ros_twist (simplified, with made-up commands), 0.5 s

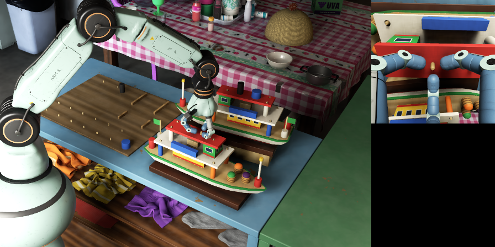R 390 -377 190, -1 0 -100, 48 88 0, 24, tips 0 -20 133, 17 9 132, -17 10 133. Base. Camera -726 -1010 1124, 70 43 -57, 54 -84 3

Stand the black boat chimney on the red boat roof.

twist: {linear: {x: 0.000, y: 0.000, z: 0.027}, angular: {x: 0.00, y: 0.00, z: 0.00}}
gripper: {position: 0.023}
thumb: {thumb_x: 0.000, thumb_y: 0.002, thumb_z: 0.002}
index: {index_x: 0.000, index_y: 0.000, index_z: 0.000}
middle: {middle_x: 0.002, middle_y: -0.002, middle_z: 0.001}
cmd_vel: {linear: {x: 0.000, y: 0.000}, angular: {z: 0.000}}
